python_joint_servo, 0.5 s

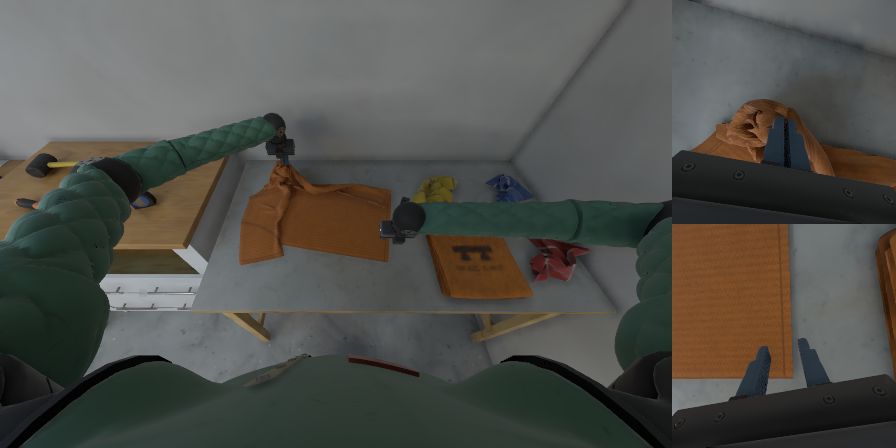R joints 66 55 -99 129 -140 74 -96, 584 -198 881, 33 0 -94, 0 -100 0, 35. L joints 71 35 -84 75 65 -70 43, 972 228 911, 26 0 -97, 0 -100 0, 3. Torso joints 803. Base. Head 0 53. Camera 139 -1 1554, 60 0 -80, 0 -100 0
right.servo_j([1.144, 0.961, -1.719, 2.255, -2.439, 1.298, -1.682])
right.gripper.move(0.035)
left.servo_j([1.234, 0.610, -1.458, 1.316, 1.139, -1.216, 0.756])
left.gripper.move(0.003)
torso.move(0.803)
base.move(0.000, 0.000, 0.000)
head.move(0.000, 0.919)

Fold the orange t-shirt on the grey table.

right.servo_j([1.093, 0.942, -1.740, 2.319, -2.560, 1.346, -1.592])
right.gripper.move(0.039)
left.servo_j([1.223, 0.423, -1.453, 0.929, 1.234, -1.194, 0.539])
left.gripper.move(0.000)
head.move(-0.001, 0.919)
